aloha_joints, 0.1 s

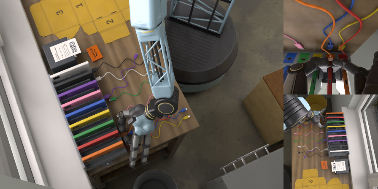R joints 16 65 27 100 65 -48 -130, 835 -65 776, 47 -42 -78, 69 73 2, 9, tips 0 -18 159, 30 126 155, 0 14 161, -30 126 156. Torso joints 564. Camera 1074 108 2052, -31 -13 -94, -38 92 0
[0.276, 1.133, 0.465, 1.750, 1.143, -0.834, -2.268, 0.06, 0.000, -0.018, 0.159, 0.030, 0.126, 0.155, 0.000, 0.014, 0.161, -0.030, 0.126, 0.156, 0.564]

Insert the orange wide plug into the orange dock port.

[0.280, 1.127, 0.466, 1.783, 1.090, -0.824, -2.238, 0.11, 0.000, -0.022, 0.159, 0.030, 0.127, 0.155, 0.000, 0.018, 0.161, -0.030, 0.128, 0.154, 0.564]
